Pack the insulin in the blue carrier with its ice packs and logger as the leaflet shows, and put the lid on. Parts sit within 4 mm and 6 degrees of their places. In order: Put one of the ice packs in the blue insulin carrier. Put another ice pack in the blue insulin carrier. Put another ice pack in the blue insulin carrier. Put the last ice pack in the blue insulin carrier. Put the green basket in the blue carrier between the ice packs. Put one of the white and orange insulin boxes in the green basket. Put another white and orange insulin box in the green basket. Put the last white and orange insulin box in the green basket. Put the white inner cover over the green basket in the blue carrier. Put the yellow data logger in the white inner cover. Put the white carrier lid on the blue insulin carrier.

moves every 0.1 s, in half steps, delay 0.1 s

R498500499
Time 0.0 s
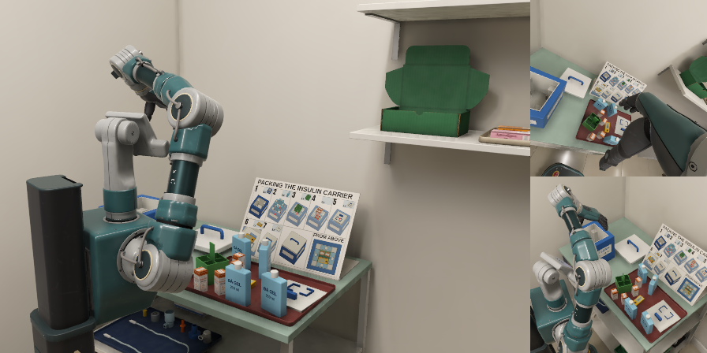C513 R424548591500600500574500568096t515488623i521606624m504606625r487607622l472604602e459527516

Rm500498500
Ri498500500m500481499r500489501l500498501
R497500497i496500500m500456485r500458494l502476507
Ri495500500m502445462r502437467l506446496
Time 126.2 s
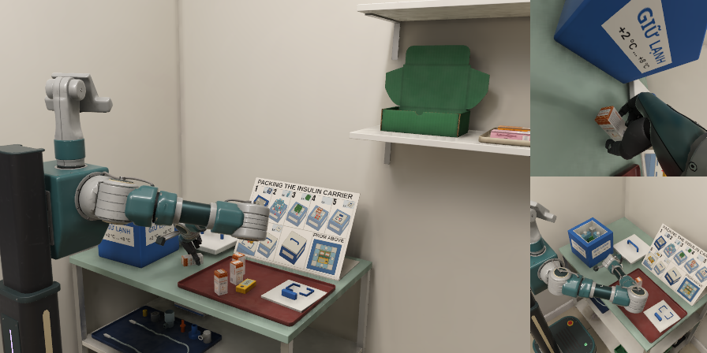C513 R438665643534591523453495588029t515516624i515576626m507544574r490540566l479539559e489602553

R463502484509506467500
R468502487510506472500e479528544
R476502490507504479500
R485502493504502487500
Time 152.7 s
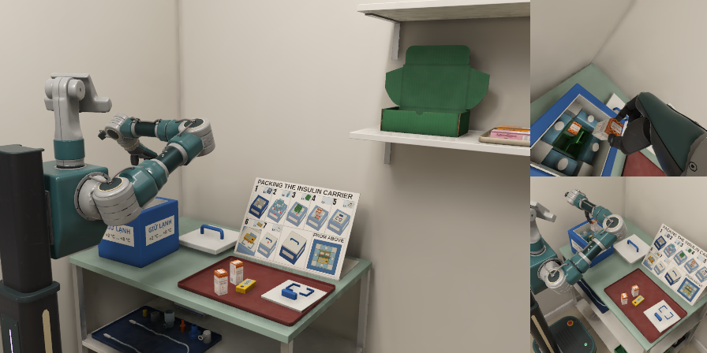C513 R391600666509599495548500588014t515526625i516566626m507544565r490542558l478541552e448552605

R498500499
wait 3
R501510498
R503524497500502500500
R503540497498504499500
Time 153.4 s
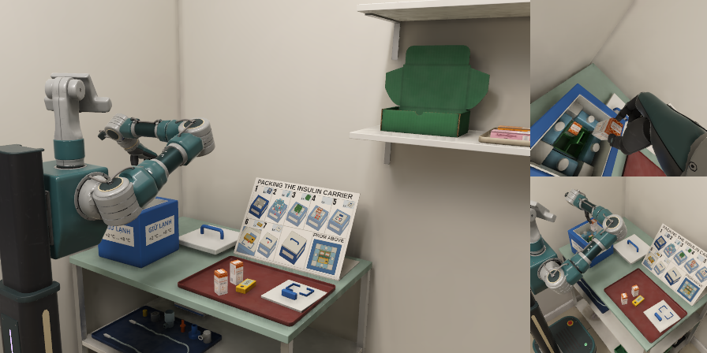C513 R391600666509599495548500588014t515526625i516566626m507544565r490542558l478541552e448553605

R503548497
R501552496
R499552497e504522506
R496552499e502520507
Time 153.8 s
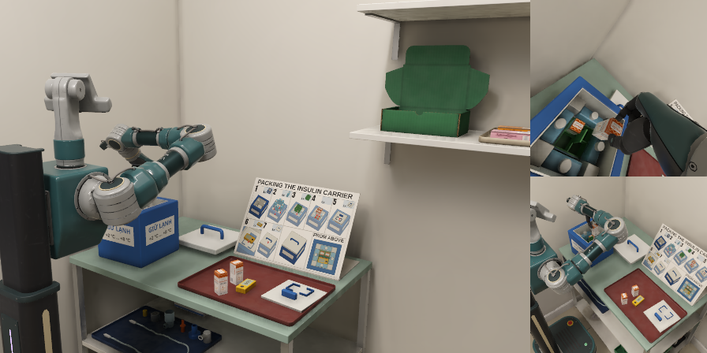C513 R392610666509599494550501587014t515526625i516566626m507544565r490542558l478541552e449557606

R496548501
R494544500t502510498
R494542500
R494534500
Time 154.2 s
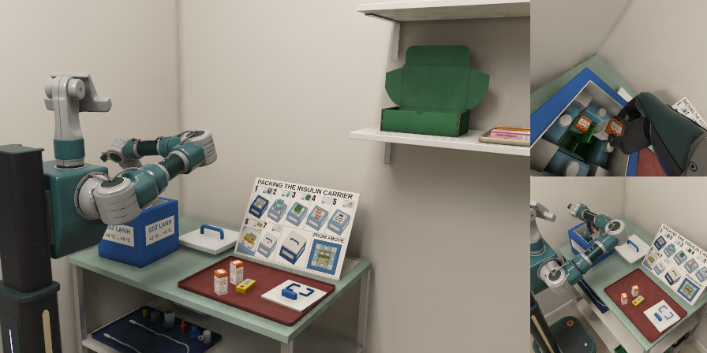C513 R392620666509599494550501587014t515526625i516566626m507544565r490542558l478541552e449562608

R497528501
R498524499
R498524499
R498526499
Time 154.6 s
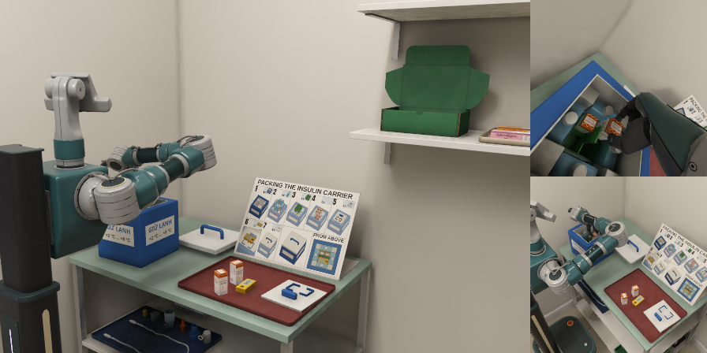C513 R392627666509599494550501587014t516526625i516566626m507544565r490542558l478541552e448566609

R500526500
R500526500
R500524500
R499516497
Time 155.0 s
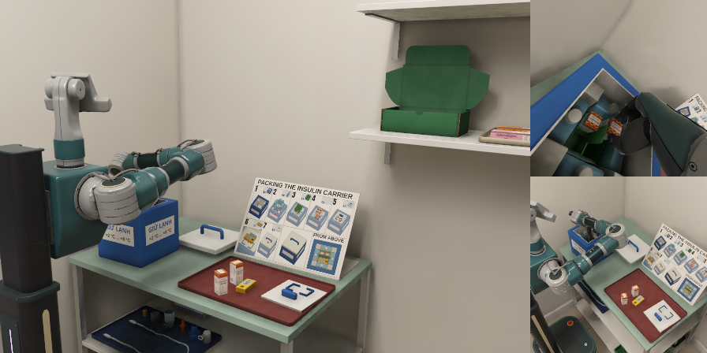C513 R392632667509599494550501587014t516526625i516566626m507544565r490542558l478541552e448569610

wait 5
R500500500
hold
hold
Rt500508498i500493498
Rt500503500i500498500
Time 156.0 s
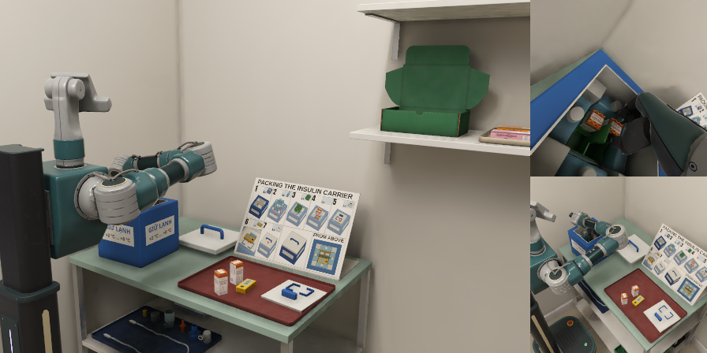C513 R392634666509599494550501587014t516525625i516565626m507544565r490542558l478541552e448570610

Rt500499500i500501500
Rt500499500i500502500
Rt500499500i500503500
Rt500499500i500504500
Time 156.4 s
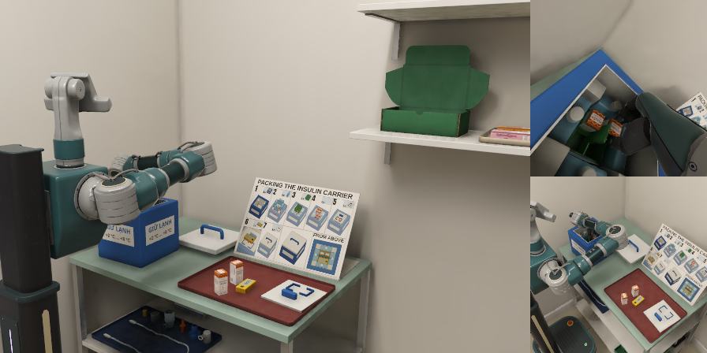C513 R392634666509599494550501587017t516523625i516565626m507544565r490542558l478541552e448570610

Rt500497499i500508500m500500502r500500501l500500501
R500500500t500498499r500499504
Rt499499499i499509500m500500506l501499505e501494498
Rt500502500m500500506r500500504
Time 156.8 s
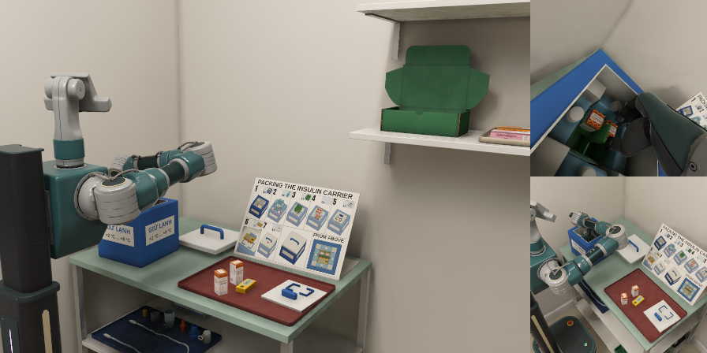C513 R392634666509599494550501587020t516520625i516567625m507544566r490542559l478541553e448570610

Ri499509501m500500506r500501503l500500503
Rt500502500i499510501m500499503r500500502l500500502
R500498500i498510501m500500502r500500502l500500502
R500482500l500499502
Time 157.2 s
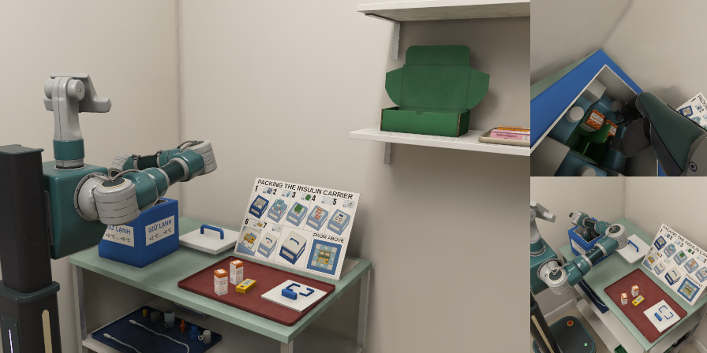C513 R392634666509599494550501587019t515522624i516568624m507544573r490542563l478540557e448569610

R500460500i498510502r500499502
R504432495500498500500i499504501
R510410489500494500500i501496500
R530410474500486500500i501493499e544452458
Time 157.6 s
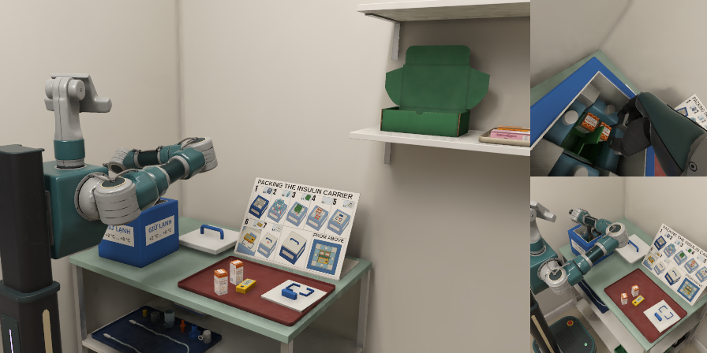C513 R393627666509599494549501587023t515522624i514578626m507544574r490540566l478539559e449566609

R552428458500478500500e566462440
R573460444500470500500e592486419
R584490437500464500500e604510404
R587514434500462500500e603528393
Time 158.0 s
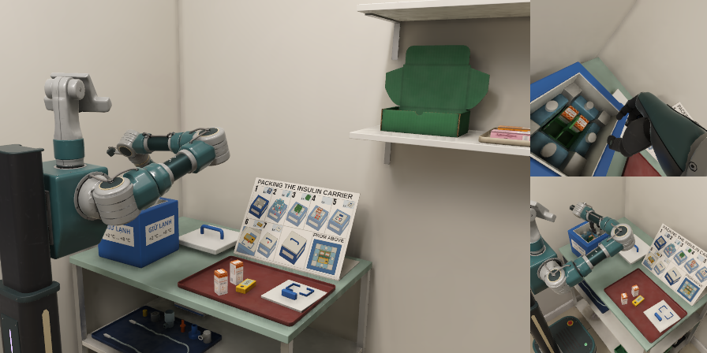C513 R403612659510599496536500593020t515522624i515572625m507544574r490540566l478539559e462558597

R585526434500462500500e596538384
R585534434498464499500
R583536435498464499500
R582536437500464500500
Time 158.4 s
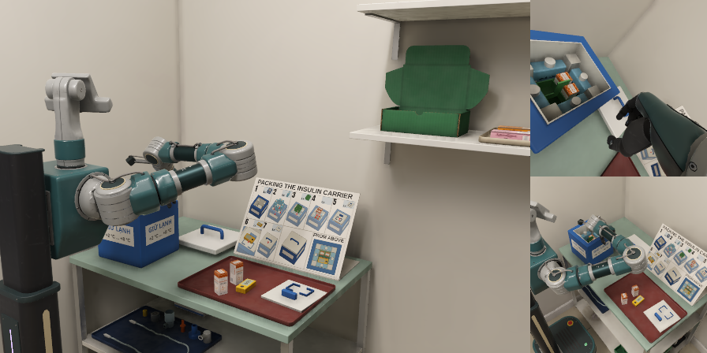C513 R421616645511599499510500600020t515522624i515572625m507544574r490540566l478539559e482565573

R582538437500464500500
R584538437500464500500e527540355
R584538437500464500500e511534360
R584536437500464500500e501534365
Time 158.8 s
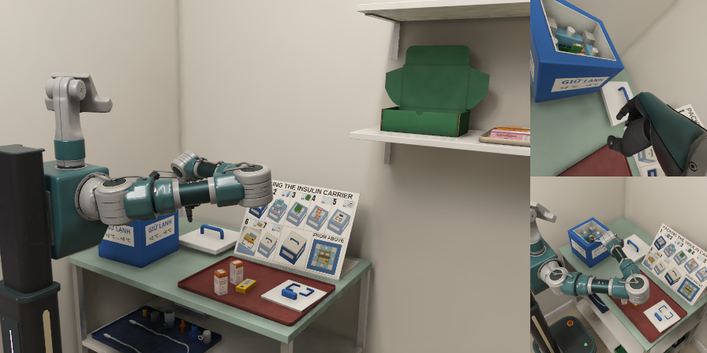C513 R439624632510599502484500599020t515522624i515572625m507544574r490540566l478539559e491575543

R584538437500464500500e491528377
R584536437500462500500
R582538439500462500500
R578536442501464498500
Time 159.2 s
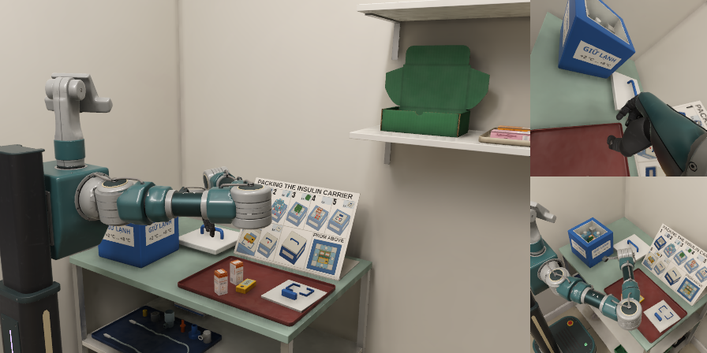C513 R457632619509599505459499591020t515522624i515572625m507544574r490540566l478539559e490581518

R573532444501468498500
R560526455499474497500
R545520467498480499500
R528514478500486500500
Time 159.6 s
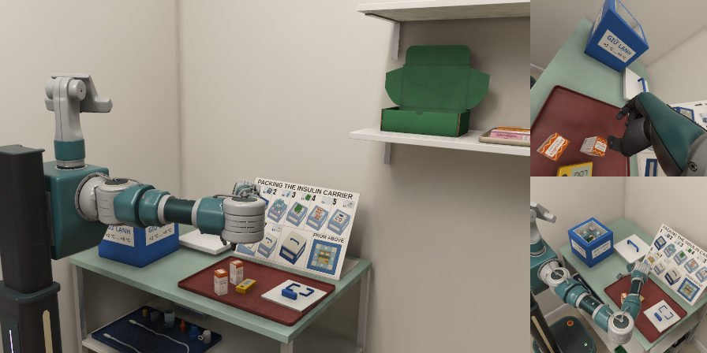C513 R472639608508599507440499580020t515522624i515571625m507544574r490540566l478539559e486584506

R518508485500490500500
R509504491
R506502494499496497500
hold
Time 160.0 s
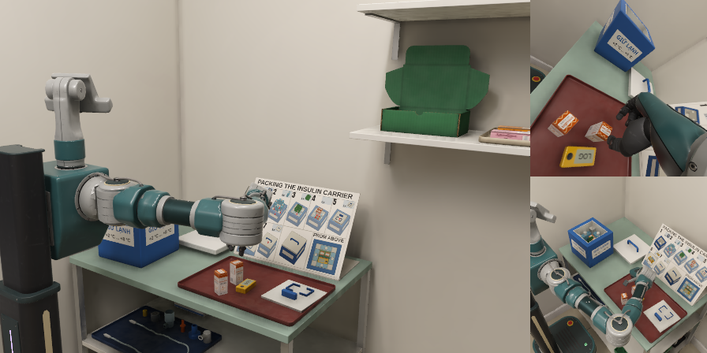C513 R477641604507599508434499575020t515522624i515571625m507544574r490540566l478539559e485585504

hold
hold
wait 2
R496498501
hold
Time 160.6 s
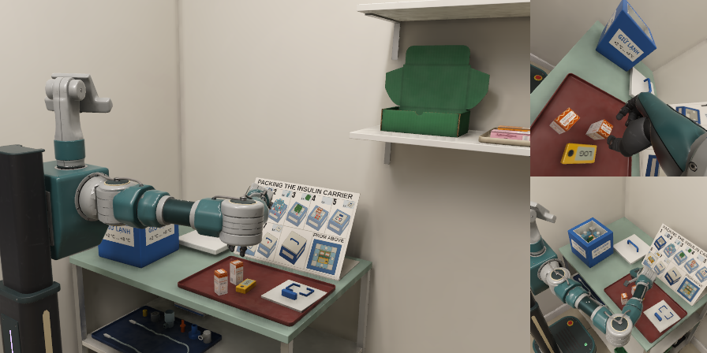C513 R478641604508599508433500574020t515522624i515571625m507544574r490540566l478539559e485585504

hold
R496498499
hold
Rt500496500i500503500
R498500499
R498504499t500497500
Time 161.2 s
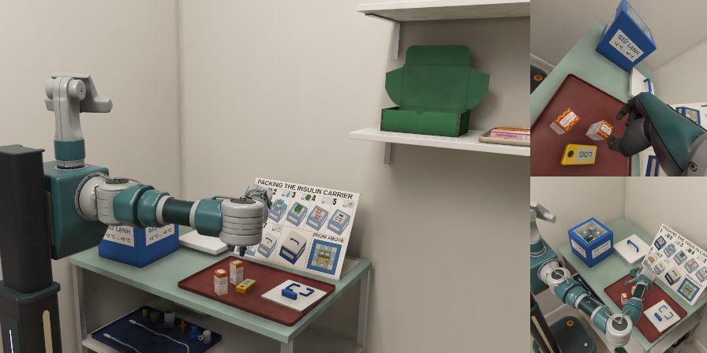C513 R478641604508599508433500574023t515521624i515573625m507544574r490540566l478539559e485585504

R496512499
R496518499500502500500
R496526499
R498532499
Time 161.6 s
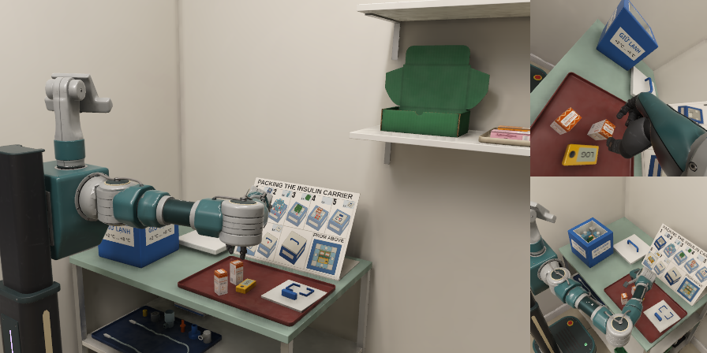C513 R478644604508599508433500575025t515519624i515574625m507544574r490540566l478539559e485585504

R498530499
R498524499
R496512499
hold
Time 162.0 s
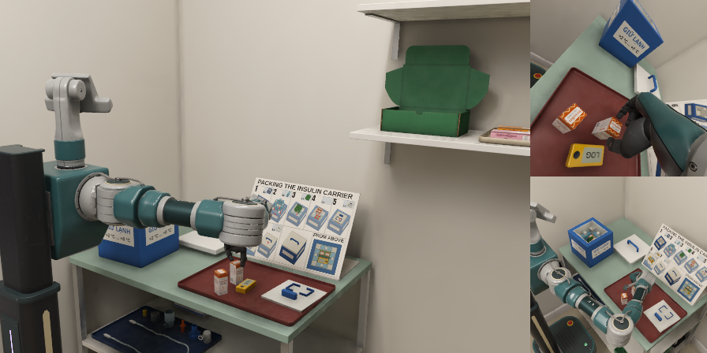C513 R478650604508599507433500575025t515519624i515574625m507544574r490540566l478539559e486586505

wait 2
Rt500505500i500496500
hold
Rt500505500i500496500
Rt500504500i500496500
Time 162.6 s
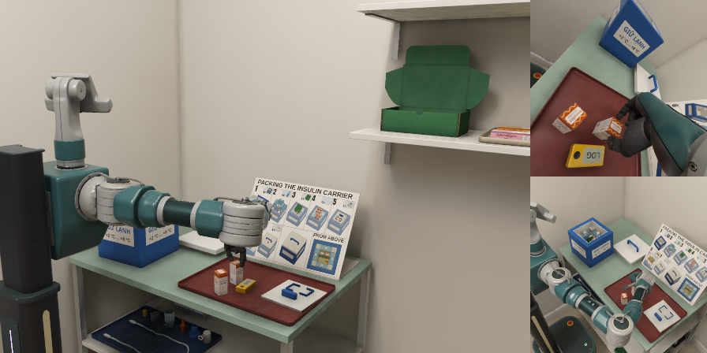C513 R478650604508599507433500575022t515521624i515573625m507544574r490540566l478539559e486586505

Rt500504500i500496500
Rt500504500i500496500
Rt500501500i500501500
Rt500503499i501496499
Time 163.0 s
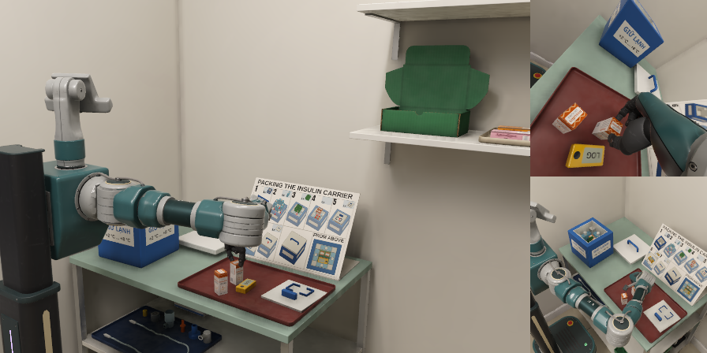C513 R478650604508599508433500575015t515526624i515569625m507544574r490540566l478539559e486586505

Rt500506498i501492498m500500497r500500497l501500497
hold
R496492501t500506499m500500497r500500497
R495476503500498500500m500500497r500500497l501501498
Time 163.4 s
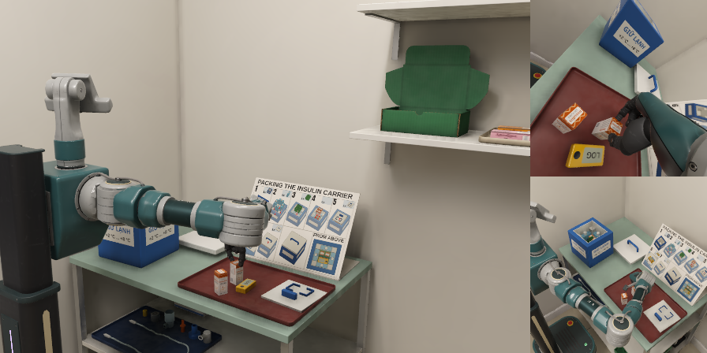C513 R478650604508599508433500575014t515526624i515567625m507544571r490540564l479539557e486586505

R487456506500494500500m500500497l500501498
R475440513500488500500m500500497r500500497l500500498
R456430523500478500500i501494499m500500497r500500497l500500498
R441426533500470500500
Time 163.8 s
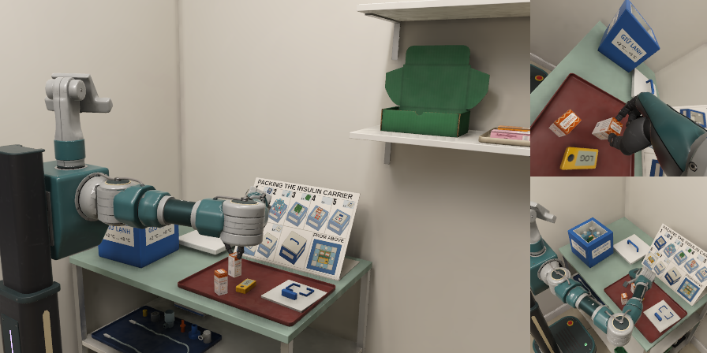C513 R475642605507599508430499572014t515526624i515567625m507544568r491540561l479540555e486585506

R432428538500464500500m500500497r499501498l500501499
R427434541500460500500e518476573
R427442541499460502500e515470581
R427448541499460502500
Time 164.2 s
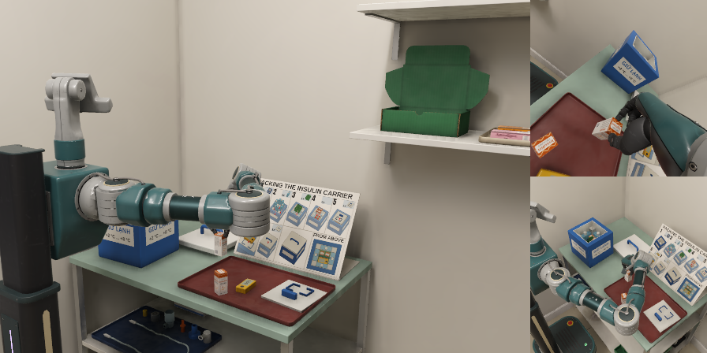C513 R462628613505599510415500552014t515526624i516567625m507544565r490541558l478540553e490582518

R425452540500460500500t501506499i500494499m500501500r500502499l500501499
R425450542500460500500
R425452540500460500500
R425452540500460500500e491476596
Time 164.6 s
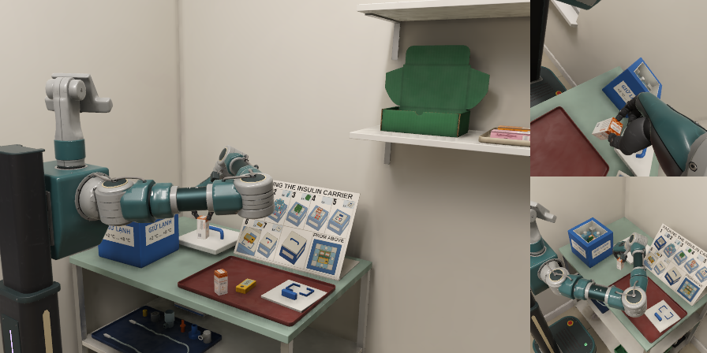C513 R447617622502599510403499526015t515527624i515568625m507545564r490542557l478541552e492577536

R427452541500462500500e485474596
R427450543500462500500e478474598
R425452540500460500500e469472599
R425454540499460502500e464476595
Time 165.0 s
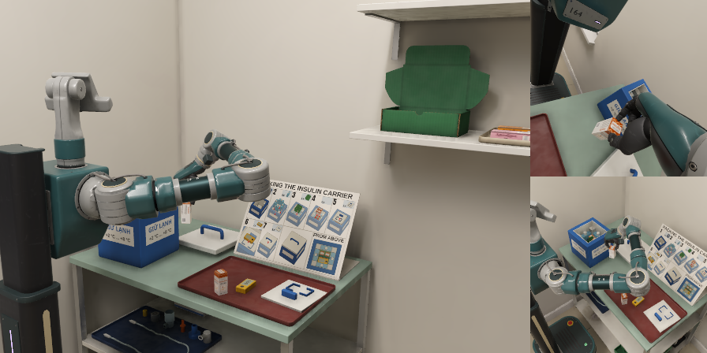C513 R433607631499599510400500497015t516527624i515568625m507545564r490543557l478542552e489571557

R425456540499460502500e455476597
R427460543500460500500
R425462542502460501500
R425468540502462501500
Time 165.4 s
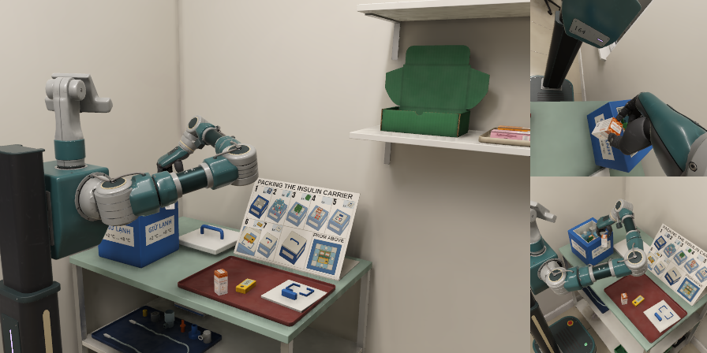C513 R417598639496599509405499468015t516527624i515568625m507545564r490543557l478542552e480566577

R425478540500462500500e429486586
R425490540500460500500e421486583
R425498540500460500500
R427500541501460498500
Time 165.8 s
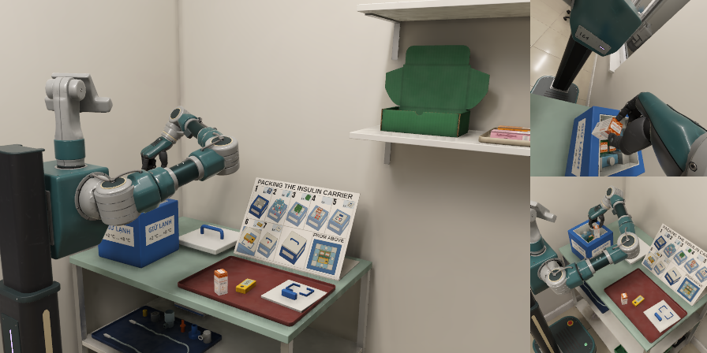C513 R402593648493599508418498443015t516527624i515568625m507545564r490543557l478542552e465563595

R427502541501462498500
R428506539502462501500e401486557
R436514533500466500500e408484541
R449518525503474499500e423494535
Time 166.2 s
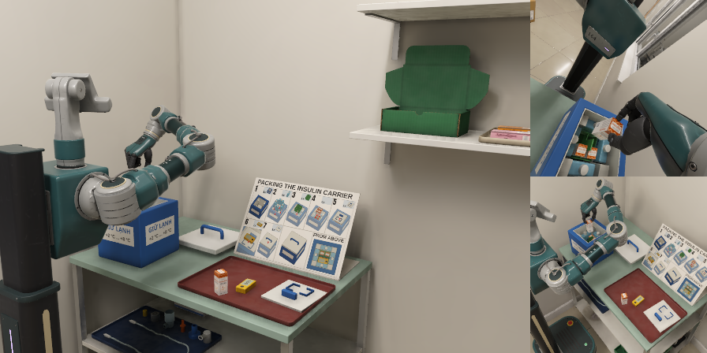C513 R388594657490599505437498422015t516527624i515568625m507545564r490543557l478542552e446563610

R465520518500482500500e442510527
R479516512500488500500
R487514506502492501500
R491510501503496499500
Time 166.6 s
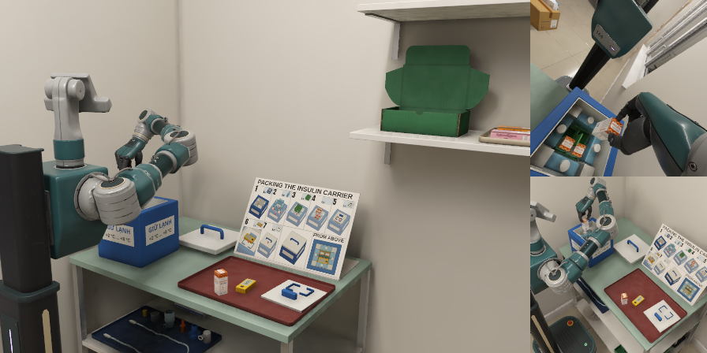C513 R380598662490599504450498413015t516527624i515568625m507545564r490543557l478542552e433563615

hold
R498500499
hold
hold
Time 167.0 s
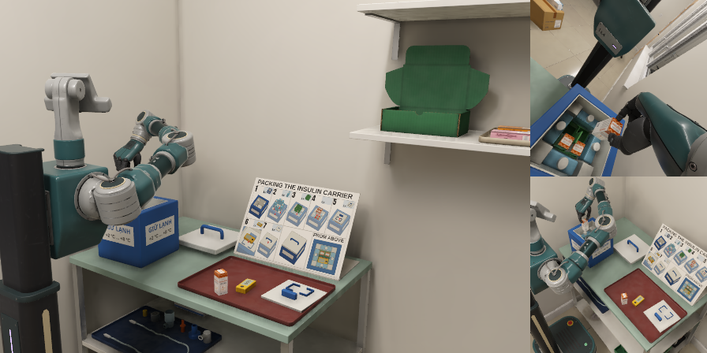C513 R379599662490599504452499413015t516527624i515568625m507545564r490543557l478542552e432563616

R499500497
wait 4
R499500496
hold
hold
hold
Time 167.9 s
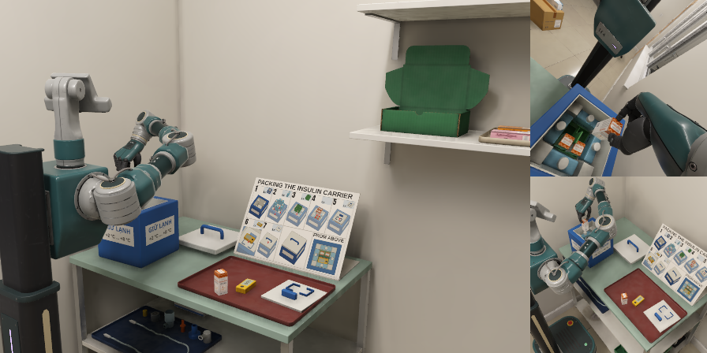C513 R379599662490599504451499413015t516527624i515568625m507545564r490543557l478542552e432563616

R499512497499498502500
R499524496501496503500
R499538497
R498544499t499506498
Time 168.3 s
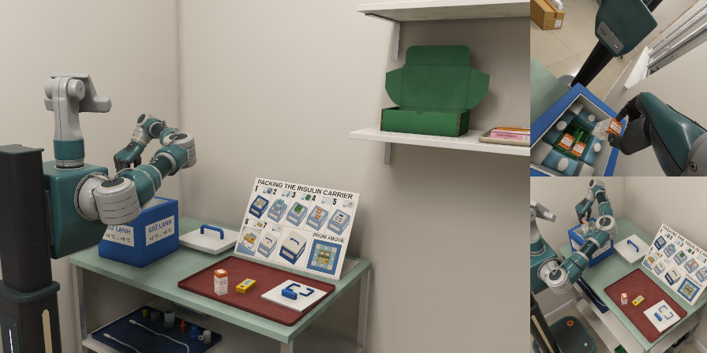C513 R379601662489599504452498412015t516527624i515568625m507545564r490543557l478542552e433565616

R498550499e506522502
R499552497e508520501
R501552496
R501548496
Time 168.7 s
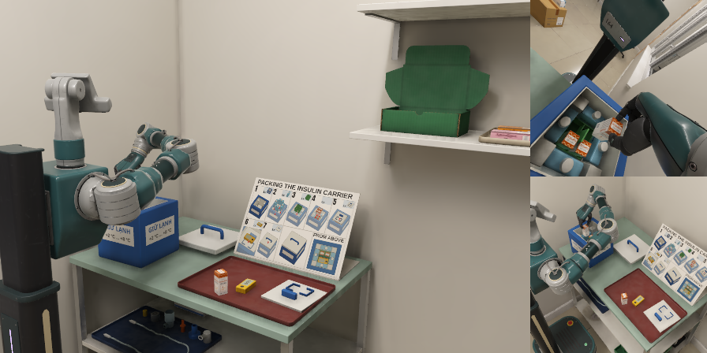C513 R378612662489599505453499412014t514527624i515568625m507545564r490543557l478542552e435570616

R503544497
R503540497
R501534496
R499528496
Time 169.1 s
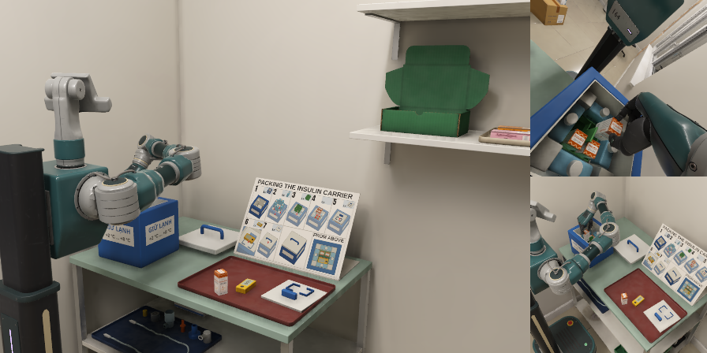C513 R379622662489599505453499412014t514527624i515568625m507545564r490543557l478542552e437575616

R499526497t501506499e500506500
R501524498e500506500
R498524499
R494526498
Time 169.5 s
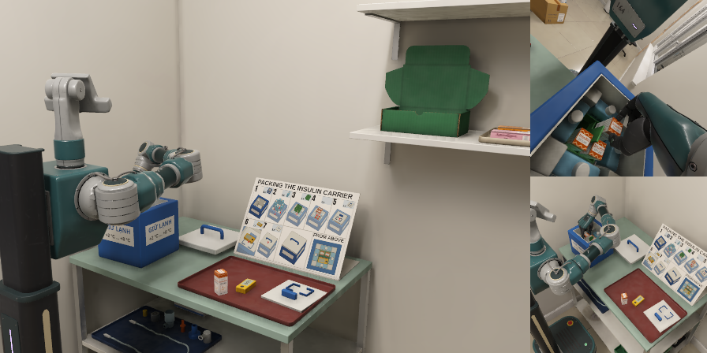C513 R379628662489599505453499412015t515527624i515568625m507545564r490543557l478542552e437577616

R494526498
R494524498
R496514499
hold
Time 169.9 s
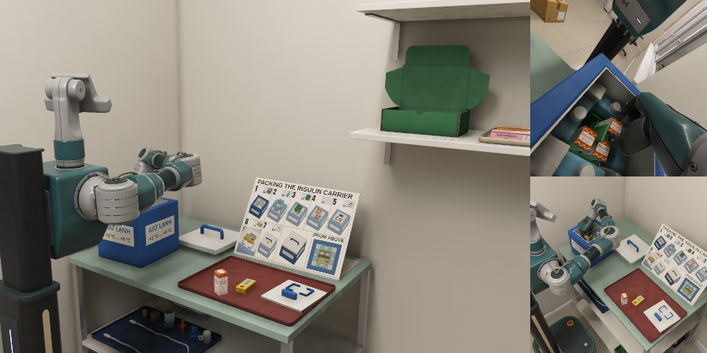C513 R379633662489599505453499412014t515527624i515568625m507545564r490543557l478542552e437581617

hold
R499500497t501504500i501495499
Rt500501500i500498500
Rt500499500i500501500
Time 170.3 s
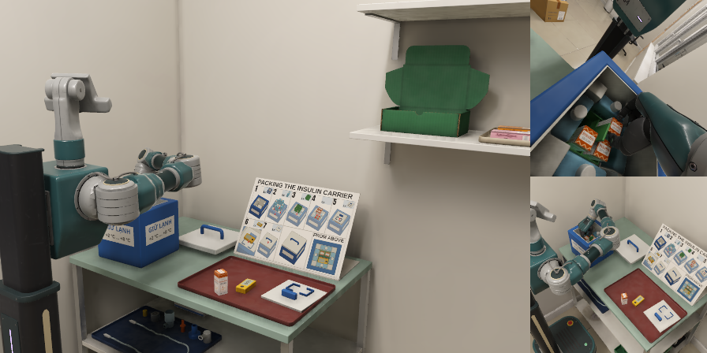C513 R378634662489599505453499412015t515526624i515567625m507545564r490543557l478542552e437581617

Ri500502500
Rt500499500i500503500
hold
hold
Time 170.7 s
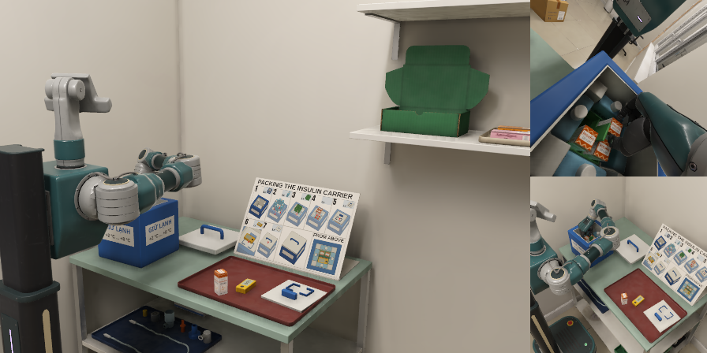C513 R378634662489599505453499412017t515524624i515568625m507545564r490543557l478542552e437581617

Ri500503500
Ri500504500
hold
R499496497i499504501
R499482497i499505501
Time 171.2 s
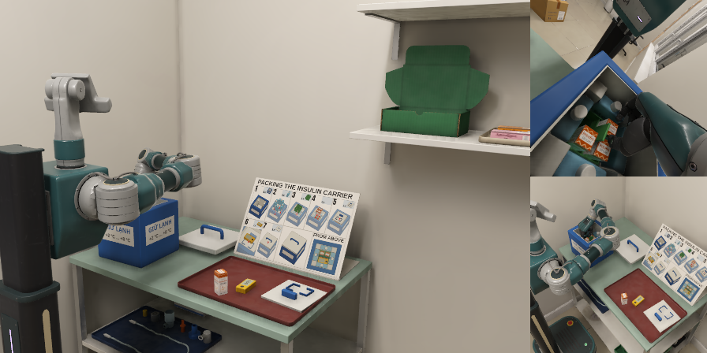C513 R378634662489599505453499412018t515524624i515569625m507545564r490543557l478542552e437581617

R499460496
R507434492i500501500m500499502r500499502l500499501e508466494
R516416484500502500500t500499500i500498500m500499505e518452489
R534416469500506500500m500500506r500497504l501498503e544454477
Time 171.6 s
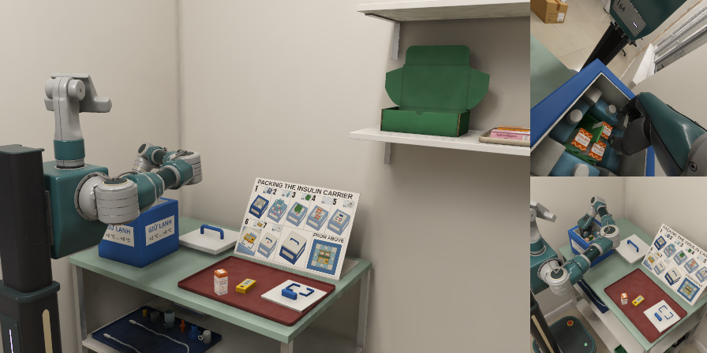C513 R379626661489599505453499412020t515524624i514573626m507545565r490542557l478541552e437577616

R551430454500508500500m499500506r500497504l501498504e568460462
R571458439500512500500m499500505r500498504l501498503
R580486432500512500500r500500502l500500504
R581508428500512500500m500500502r500500502e597508429
